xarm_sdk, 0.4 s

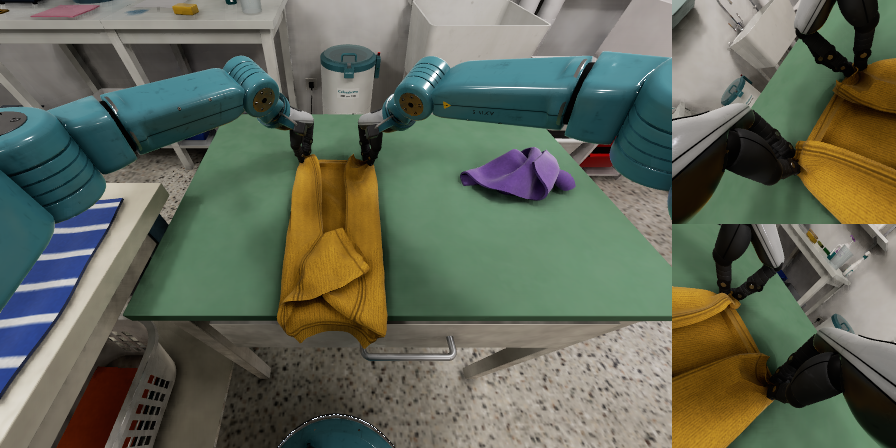R 703 -77 841, 0 0 -100, 91 41 0, 0, tips 16 36 126, 21 50 126, 9 52 127. L 716 78 838, 0 0 -100, -91 41 0, 0, tips 16 -37 125, 23 -50 126, 8 -49 126. Base. Head 0 52. Camera 204 0 1219, 62 0 -78, 0 -100 0
right.set_servo_cartesian([703.2, -77.4, 841.1, 179.8, 0.0, 114.2])
right.set_gripper_position(0)
right.move_thumb(16.1, 36.4, 125.5)
right.move_index(21.4, 49.9, 125.5)
right.move_middle(8.8, 51.6, 127.4)
left.set_servo_cartesian([715.6, 78.2, 838.1, 180.0, -0.1, -114.0])
left.set_gripper_position(0)
left.move_thumb(15.9, -37.3, 124.7)
left.move_index(22.6, -50.4, 125.7)
left.move_middle(7.9, -48.8, 125.8)
base.move(0.0, 0.0, 0.0)
head.move(0.0, 51.7)

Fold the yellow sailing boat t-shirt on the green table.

right.set_servo_cartesian([688.7, -77.4, 876.9, 180.2, -0.2, 114.2])
right.set_gripper_position(2)
right.move_thumb(18.3, 69.9, 110.4)
right.move_index(18.6, 29.1, 115.5)
right.move_middle(4.7, 37.1, 119.6)
left.set_servo_cartesian([700.6, 77.8, 874.7, 179.7, 0.2, -114.1])
left.move_thumb(18.6, -67.4, 111.0)
left.move_index(18.1, -28.4, 115.0)
left.move_middle(5.3, -38.6, 120.2)
base.move(-0.1, 0.1, 0.0)
